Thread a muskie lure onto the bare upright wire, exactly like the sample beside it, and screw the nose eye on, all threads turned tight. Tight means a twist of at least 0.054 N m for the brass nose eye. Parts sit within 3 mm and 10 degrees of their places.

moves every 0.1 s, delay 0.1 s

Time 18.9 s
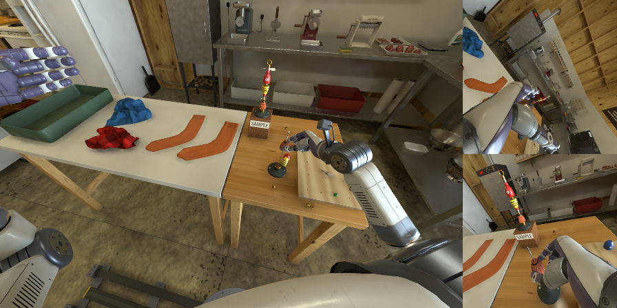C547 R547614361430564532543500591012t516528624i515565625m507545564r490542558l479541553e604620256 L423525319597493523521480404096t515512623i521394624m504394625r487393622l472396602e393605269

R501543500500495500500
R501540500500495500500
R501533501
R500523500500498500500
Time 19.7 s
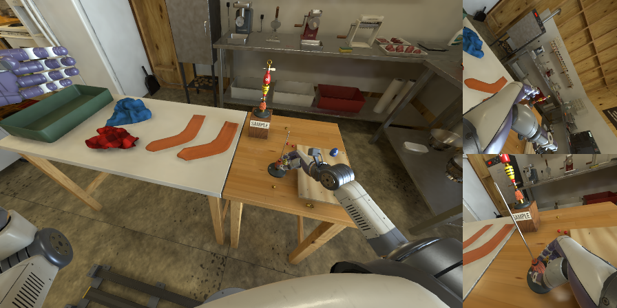C547 R547637361428564525533500594011t514528624i515565625m507545564r490542557l479541552e604621249 L423525319597493523521480404096t515512623i521394624m504394625r487393622l472396602e393605269

hold
Rt501505499i501496499
Rt501496501i500507502m500499501r500500501
Rt500479502i499520502m499500502r500499502l501499501
Rt499469501i499532500m499499507l501499503
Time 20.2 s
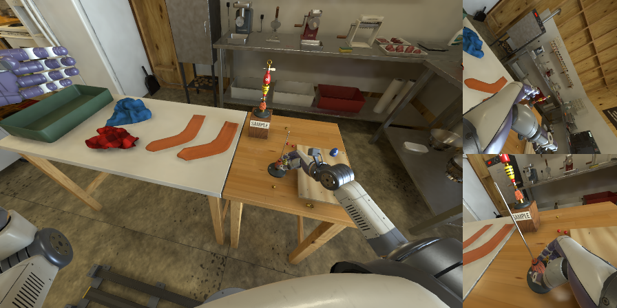C547 R547637361428564525533500594012t515528624i515565625m507545564r490542557l479541552e604621249 L423525319597493523521480404096t515512623i521394624m504394625r487393622l472396602e393605269

Rt500468498i500532497m500499508r500499506l500499504
Rt501480496i501520496m500499507r500500504l500499503
Rt501489497r500500504
Rl500500502
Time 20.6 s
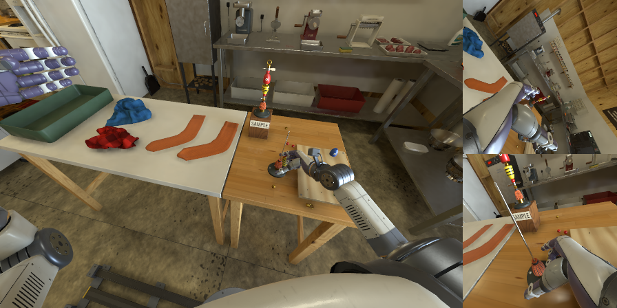C547 R547637361428564525533500594062t515495625i515601625m506543572r490541562l479540556e604621249 L423525319597493523521480404096t515512623i521394624m504394625r487393622l472396602e393605269

Ri500501500r500500502l500500502
Rr500500502
Rl500500501
R501499499t500510502i500494502r500499501l500499501
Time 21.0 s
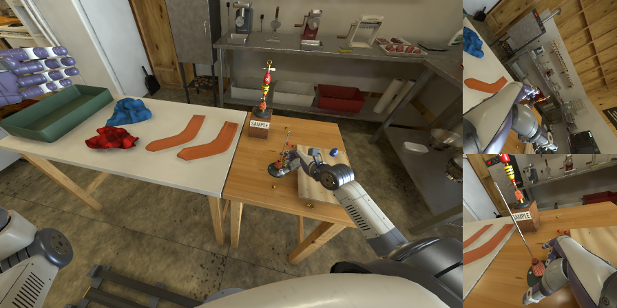C547 R547637361428564525533500594071t515488623i515606624m506543574r490541565l479540558e604621249 L423525319597493523521480404096t515512623i521394624m504394625r487393622l472396602e393605269

R508494497t500516500i500489502
R515488495t500515498i500488501
R519486493t500511493i500489497
R516488489500499499500t500511486i500490491
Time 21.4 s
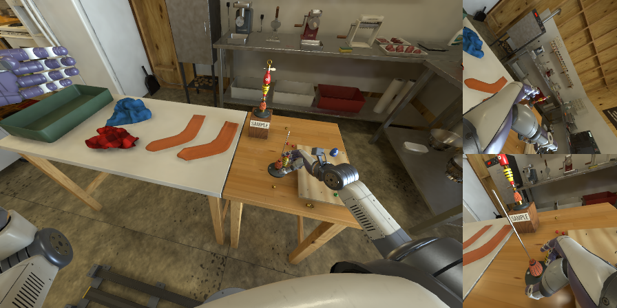C547 R550635360428564526534500594051t515503623i515594626m506543574r490540566l478539559e606619248 L423525319597493523521480404096t515512623i521394624m504394625r487393622l472396602e393605269

R507494481500495496500t501510486i501487483e517482488
R496501474499492492500t501511490i501489486e516482487
R489506470498489490500t501512495i501490492e514483489
R484508470498487488500t500507498i501491498e512485494
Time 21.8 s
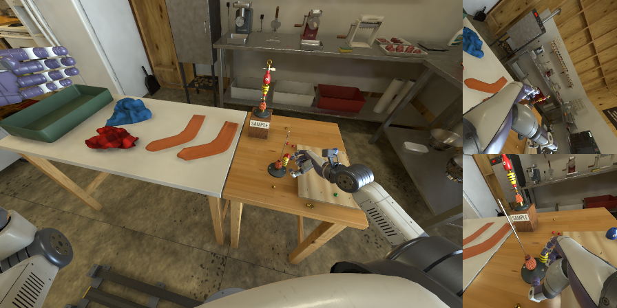C547 R554633353430568521528499596029t516517608i516578610m506543574r490540566l478539559e612613243 L423525319597493523521480404096t515512623i521394624m504394625r487393622l472396602e393605269

R481509474498485486500t500506499i500497499e513485504
R477511480498484485500t500500499i500499499m500500499r500500499l501501499e512487515
R477512489498486487500t500499500i500495500m500501500r499500500l501500500
R480513496498489489500t501501500i501495500
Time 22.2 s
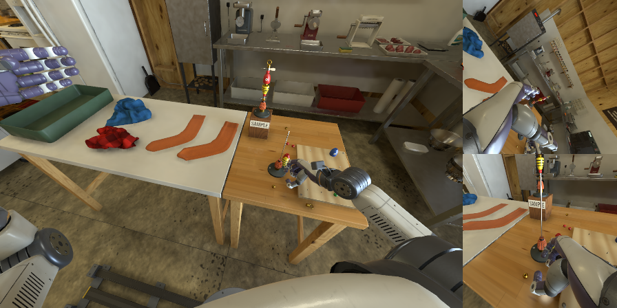C547 R546637342442581506508498600017t517525606i517571607m506543574r490540566l479539559e617607244 L423525319597493523521480404096t515512623i521394624m504394625r487393622l472396602e393605269

R486516499499493493500t501503500i501495500l500500501
R492517500t500504500i500498500
R497512500t500499500
Rt500501499i500497499m500500499r501501498l500500499
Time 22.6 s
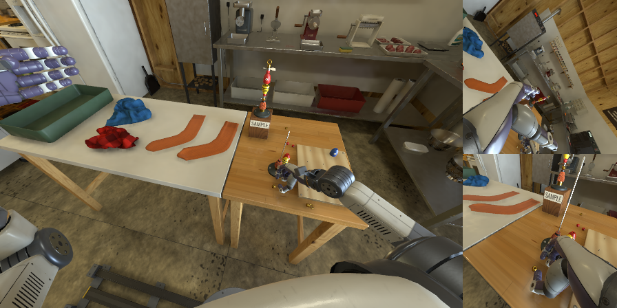C547 R541643340450587499497500600013t517527606i518566608m506544574r490540566l479539560e617608251 L423525319597493523521480404096t515512623i521394624m504394625r487393622l472396602e393605269

Rt500502500i500499500m500499500r501500500l501500500
Rt500501500i500498500r500500499l500500499
Rt500501501i500501501m500500501r500500501l500500501
R498504500i500501500
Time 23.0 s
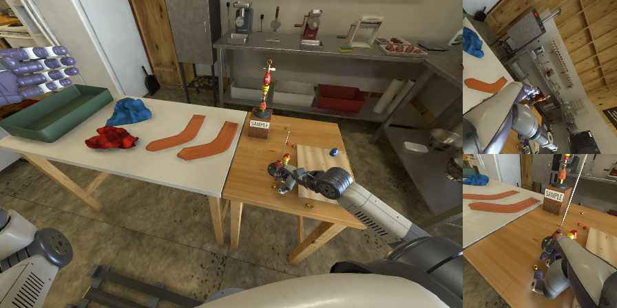C547 R540644340450587499497500600010t517528606i518564608m506543574r490540566l479539559e616608250 L423525319597493523521480404096t515512623i521394624m504394625r487393622l472396602e393605269

R494512499
R492516499499500500500
R494515500
R497510500
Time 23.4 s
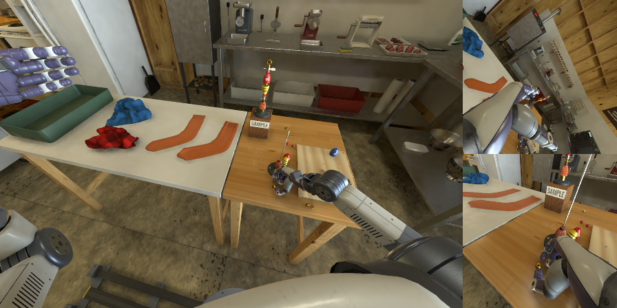C547 R538648340450587499498500600011t517529607i518565608m506544575r490540566l479539560e614611250 L423525319597493523521480404096t515512623i521394624m504394625r487393622l472396602e393605269

R499505500
hold
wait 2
Rt500505500i500495500
hold
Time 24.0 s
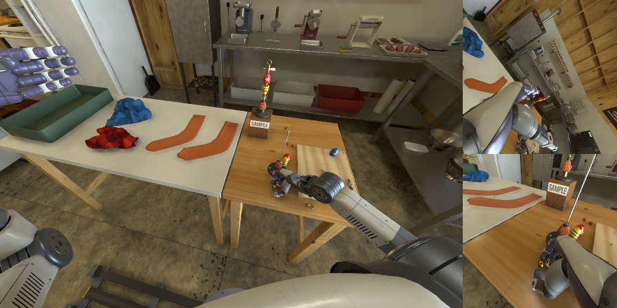C547 R538651340450587498497500600010t517529606i518565608m506544575r490540566l479539560e613612250 L423525319597493523521480404096t515512623i521394624m504394625r487393622l472396602e393605269

Ri501495500
Ri501495500
Rt500501500i501495500
Rt500498500i500500499l500500499
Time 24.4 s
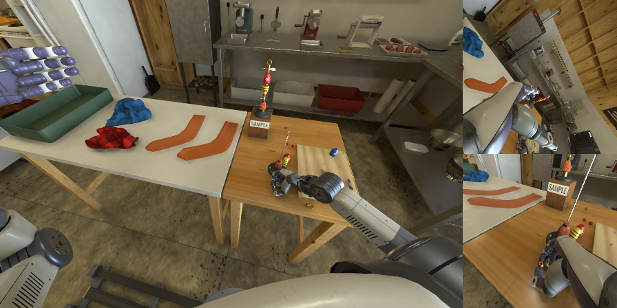C547 R538651340450587498497500600003t518533606i518560608m506544575r490540566l479539560e613612250 L423525319597493523521480404096t515512623i521394624m504394625r487393622l472396602e393605269

Rt500500498i500499498m500500498r500500498l500500498
Ri500499499m500500497r500500497l501500497
Rt500502499i500498500m500500497r500500497
Rm500500497r500500497l501500498
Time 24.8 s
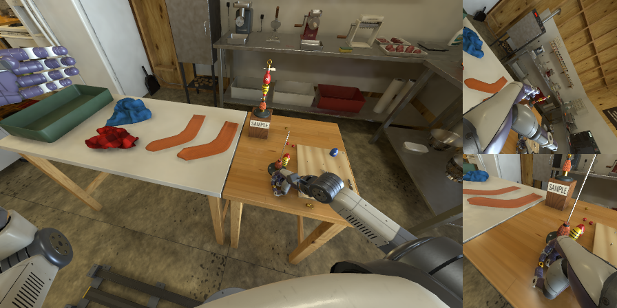C547 R538651340450587498497500600003t518533605i519558607m506544573r490540565l479539558e613612250 L423525319597493523521480404096t515512623i521394624m504394625r487393622l472396602e393605269

Rm500500497l500501498
Rt500501500i500498499m500500497r500501498
Ri500497499
R500499500
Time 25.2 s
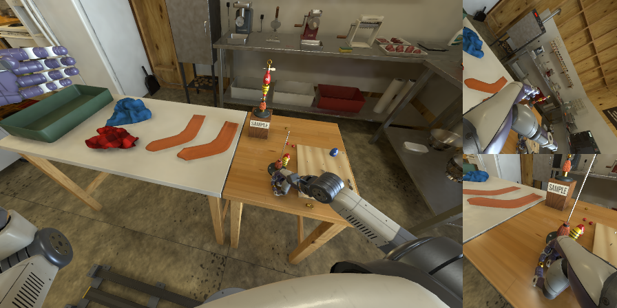C547 R538651340450587498498500600002t518534606i518558608m506544569r490541562l479540556e613612250 L423525319597493523521480404096t515512623i521394624m504394625r487393622l472396602e393605269

R500490500
R501480500
R504468500501504500500
R508459499501508500500
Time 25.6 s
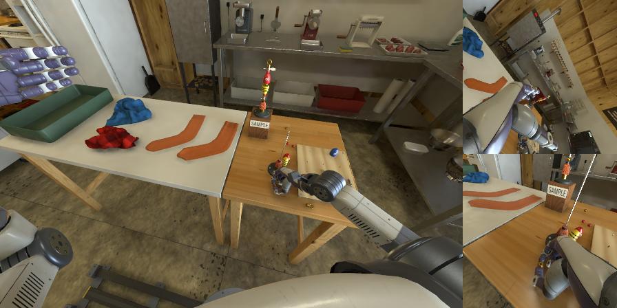C547 R538647340450587498498500600002t518534606i518558608m506544568r490541561l479540555e614611251 L423525319597493523521480404096t515512623i521394624m504394625r487393622l472396602e393605269

R511453501501511500500
R512451504501513500500
R512449509502513500500
R511449512502513500500
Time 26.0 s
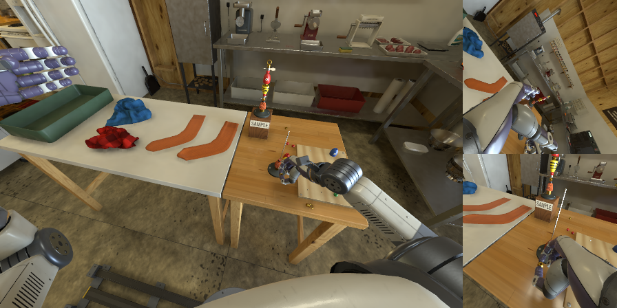C547 R542629341450587507512499599002t518534606i518558608m506544568r490541561l479540555e615609252 L423525319597493523521480404096t515512623i521394624m504394625r487393622l472396602e393605269

R509450516501513500500e504488534
R508452519501513500500t500502499r499500499l500500499e504483541
R507453523502512500500t500503499i501496499m500500499
R505456525502511500500r500501498
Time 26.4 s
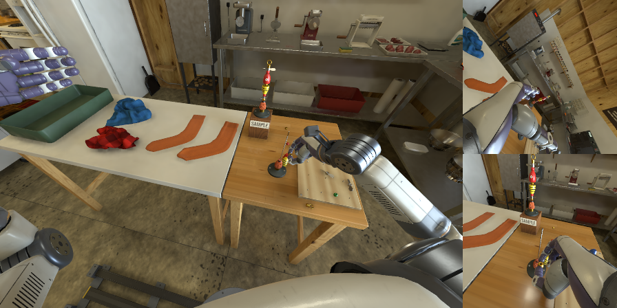C547 R546608347453586518530496595002t518534606i518558608m506544568r490541561l479540555e617605264 L423525319597493523521480404096t515512623i521394624m504394625r487393622l472396602e393605269

R502464525501510500500t500502499
R499476524500508499500i500497498
R495492521r500500501
R493504517501501500500m500500501
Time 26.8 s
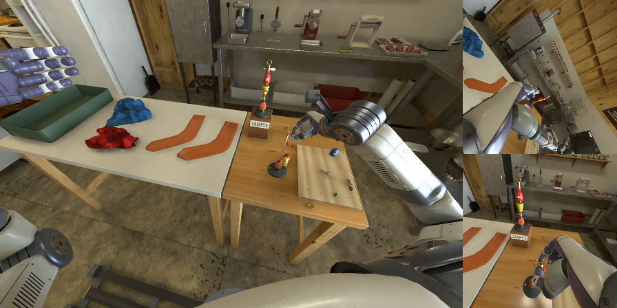C547 R547594358456586526543495590002t518534606i519557608m506544567r490542559l478540554e616597281 L423525319597493523521480404096t515512623i521394624m504394625r487393622l472396602e393605269

R494507510
hold
hold
hold
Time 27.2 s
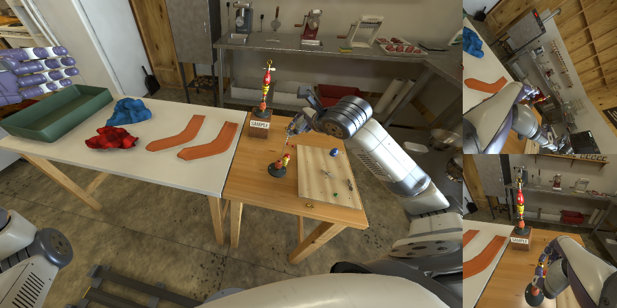C547 R545595362456586527544494589002t518534606i518558608m506544568r490542560l478540554e613598285 L423525319597493523521480404096t515512623i521394624m504394625r487393622l472396602e393605269

R500500499
R501501499
R501502499
R501503499
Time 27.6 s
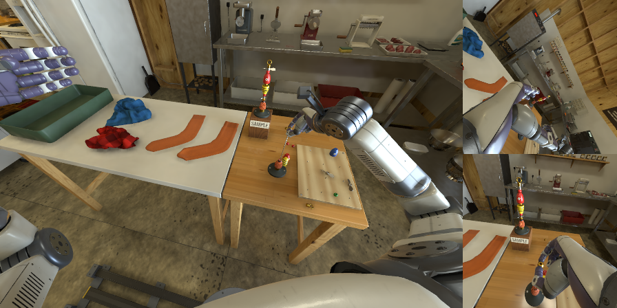C547 R545595362456586527544494589002t518534606i518558608m506544568r490542560l478540554e614598284 L423525319597493523521480404096t515512623i521394624m504394625r487393622l472396602e393605269

R500504500
R500505500
R500506500
R500506500
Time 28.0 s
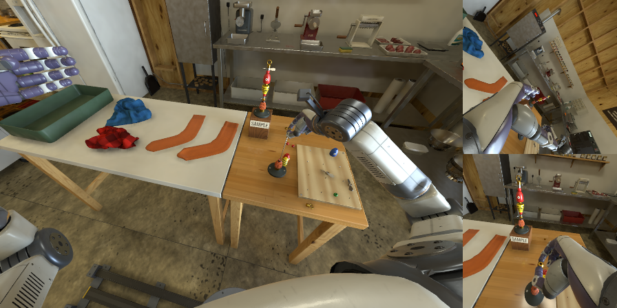C547 R545596362456586527544494589002t518534606i518558608m506544568r490542560l478540554e614599283 L423525319597493523521480404096t515512623i521394624m504394625r487393622l472396602e393605269

R500505500
hold
hold
R500500499
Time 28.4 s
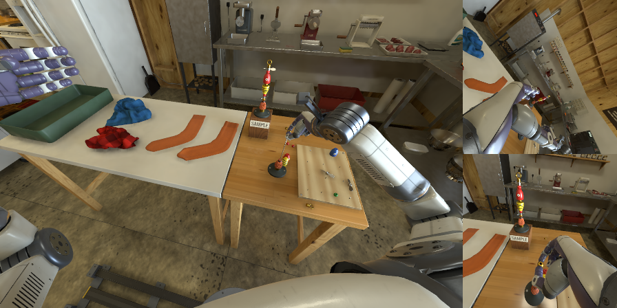C547 R546598362456586527544494589002t518534606i518558608m506544568r490542560l478540554e614599282 L423525319597493523521480404096t515512623i521394624m504394625r487393622l472396602e393605269

hold
R500501499
R500510499
R500521499
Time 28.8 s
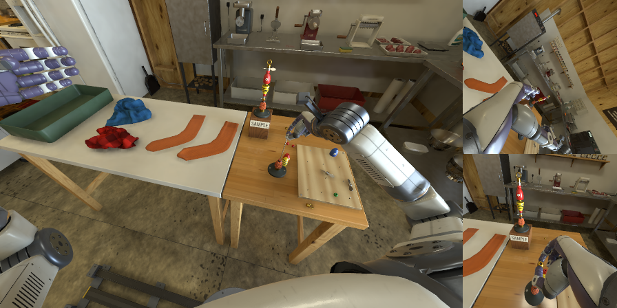C547 R546598362456586527544494589002t518534606i518558608m506544568r490542560l478540554e614599282 L423525319597493523521480404096t515512623i521394624m504394625r487393622l472396602e393605268

R500531499
R500537499i501496498m500500499r500500499
R500541499e499512480
R500543499l500500499e499512480
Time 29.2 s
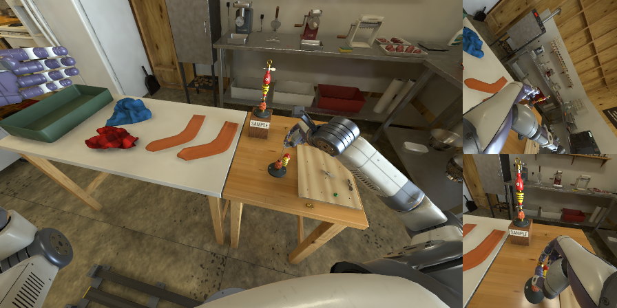C547 R545609362456586527544494590002t518534606i518558608m506544568r490542560l478540554e613604276 L423525319597493523521480404096t515512623i521394624m504394625r487393622l472396602e393605269

R501543499m500500499
R500541499
R500532499
R500524499t500501500i500497498
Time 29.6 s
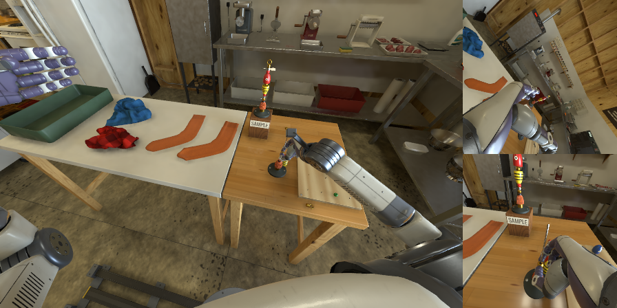C547 R545626362456586527544494590002t518534606i519558608m506544567r490542559l478540554e612609269 L423525319597493523521480404096t515512623i521394624m504394625r487393622l472396602e393605269

R500513499i500499500
Rt500499500i500501500
Rt500496501i500503500
Rt500494501i500505499
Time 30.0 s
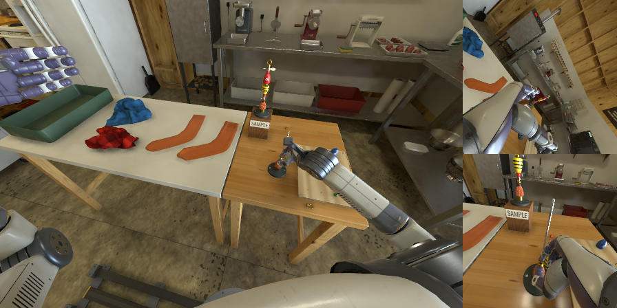C547 R545632362456586527544494590003t518534606i518559608m506544566r490542559l478540554e611611266 L423525319597493523521480404096t515512623i521394624m504394625r487393622l472396602e393605269

Rt500497500
Rt500499499i500503500m500500502r500500502l500500502
Rm500500505r500498503l500499504
Ri499501500m500500506r500498503
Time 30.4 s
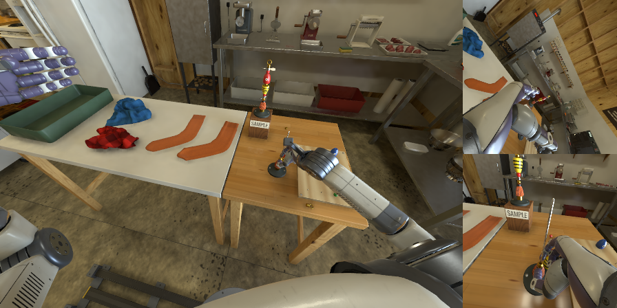C547 R545632362456586527544494590010t518529607i518564608m506544567r490542559l478540554e611611266 L423525319597493523521480404096t515512623i521394624m504394625r487393622l472396602e393605269

Rm500500505r500499503l501499503
Rl501500502
Rt499500501r500500502
Rr500500502l500500501
hold
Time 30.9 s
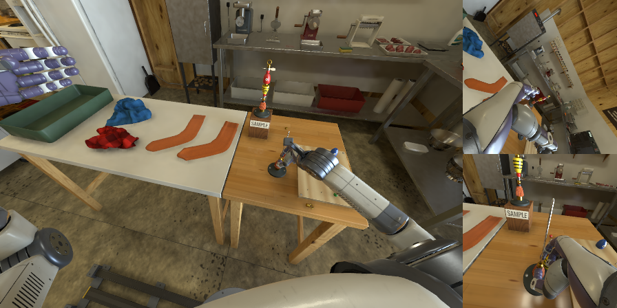C547 R545632362456586527544494589010t517529606i517565608m506543574r490540565l479539559e611611266 L423525319597493523521480404096t515512623i521394624m504394625r487393622l472396602e393605269

R505494498m500500501
R514482493
R524479487498504499500
R534486484497510499500
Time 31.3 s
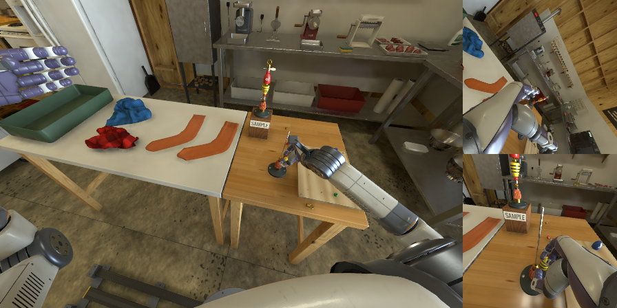C547 R549628360457586527545494589010t517529607i517565608m507543574r490540566l479539559e613609265 L423525319597493523521480404096t515512623i521394624m504394625r487393622l472396602e393605268

R542497483495516498500e513488480
R547505484494520497500
R550508484493522496500
R551510483492523496500
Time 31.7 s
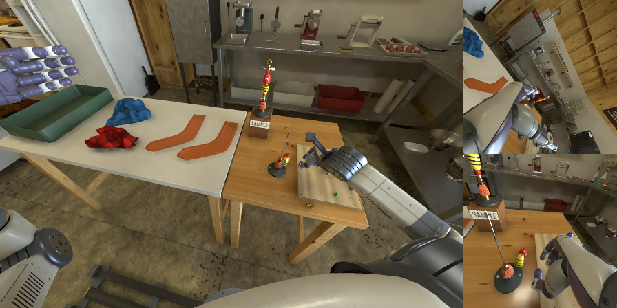C547 R567627353466589530564498577010t517529607i517565608m507543574r490540566l479539559e619604258 L423525319597493523521480404096t515512623i521394624m504394625r487393622l472396602e393605269

R552510483492523496500
R552510483493524496500e500500486
R551511484493523496500e501499488
R551511484492524496500e501499491
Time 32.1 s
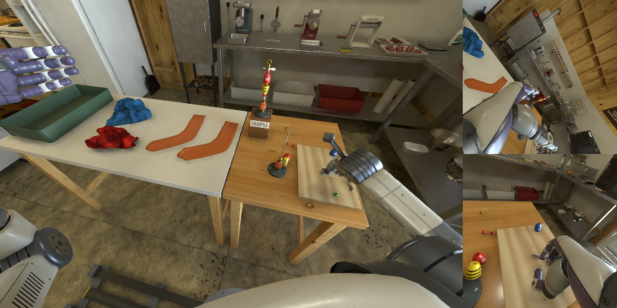C547 R588631346480593530585501552010t517529607i517565608m507543574r490540566l479539559e619605250 L423525319597493523521480404096t515512623i521394624m504394625r487393622l472396602e393605269

R551511484492523496500
R551511485492523496500
R541515488494519497500
R525520494496512498500
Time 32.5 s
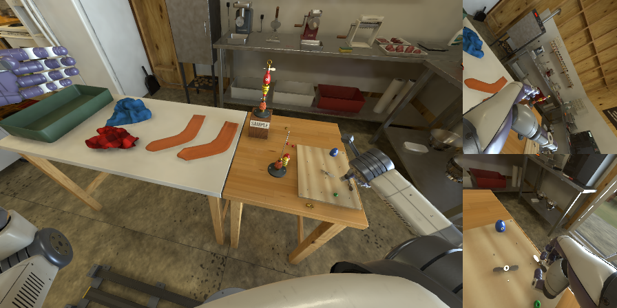C547 R609636340493597524597501523010t517529607i517565608m507543574r490540566l479539559e619605246 L423525319597493523521480404096t515512623i521394624m504394625r487393622l472396602e393605269

R510520498498505498500e499502499
R503511500
hold
hold
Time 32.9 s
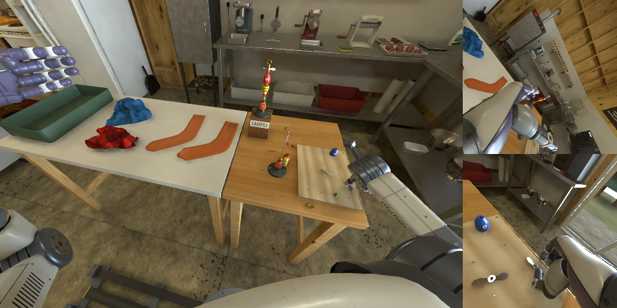C547 R613642338496597522599500516010t517529607i517565608m507543574r490540566l479539559e618606246 L423525319597493523521480404096t515512623i521394624m504394625r487393622l472396602e393605269

R500508502
R500516504
R500517504
R500512503
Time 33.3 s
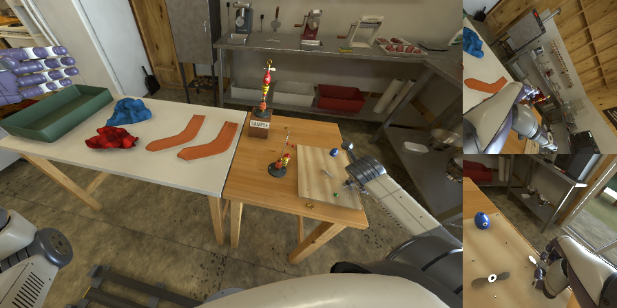C547 R614646340497597522599500516010t517529607i517565608m507543574r490540566l479539559e617607246 L423525319597493523521480404096t515512623i521394624m504394625r487393622l472396602e393605269

R500507501
hold
hold
Rt500505500i500495500
hold
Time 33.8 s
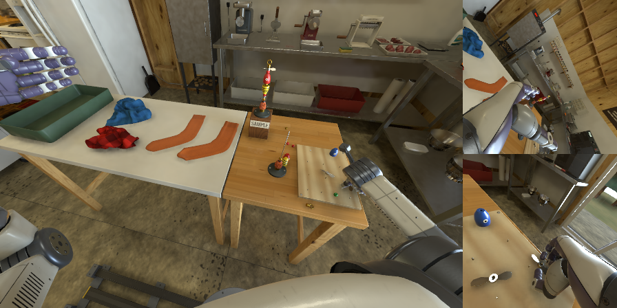C547 R614648340496597522599500516010t517529607i517565608m507543574r490540566l479539559e617608246 L423525319597493523521480404096t515512623i521394624m504394625r487393622l472396602e393605269

Ri500495500
R500501500i501495500
Ri501495500
Rt500502500i501495500
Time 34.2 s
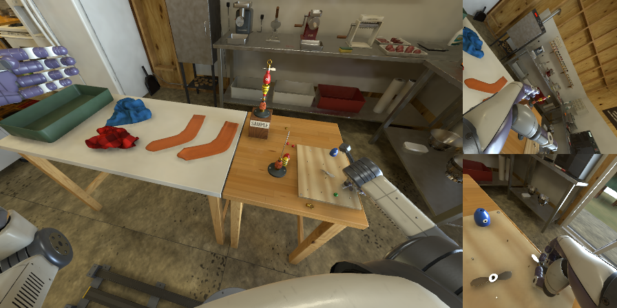C547 R614648340496597522599500516002t517534606i518559608m507543574r490540566l479539559e617608246 L423525319597493523521480404096t515512623i521394624m504394625r487393622l472396602e393605269

Rt500499499i500499499m500500499
Rt500501498i500498498m500500497r500500498l500501498
Rr500500497l501500497
Rt500503499i500497499m500500497l501500497
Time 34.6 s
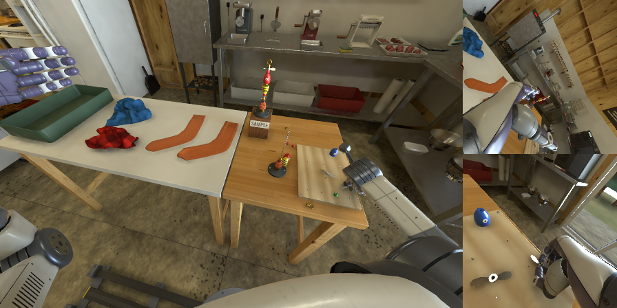C547 R614648340497597522599500516002t517533606i519557608m507543574r490540566l479539559e617608246 L423525319597493523521480404096t515512623i521394624m504394625r487393622l472396602e393605269

Rm500500497r500500497l501500498
Rm500500497l500501498
Rm500500497r500501498
hold
